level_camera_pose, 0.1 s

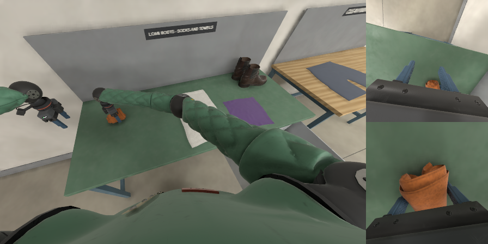R -476 704 547, 0 100 0, 64 0 -77, 86. L -648 554 397, 1 100 0, -32 0 95, 60. Base. Head -8 54. Camera 916, 1 81 58, 100 -1 0
R381676387500600500564500423086 L338639349501600500468500595060 B500500500 E500500

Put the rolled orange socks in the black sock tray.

R381676387500600500564499423083
